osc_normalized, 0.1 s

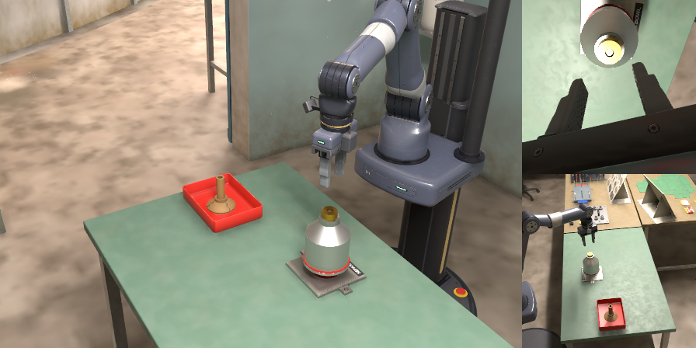R 570 149 270, 0 0 -100, -99 -17 0, 50. Camera 1508 890 990, -60 -61 -52, -72 70 0

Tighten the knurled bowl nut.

[0.000, 0.000, 0.000, 0.000, 0.000, 0.000, 0.09]
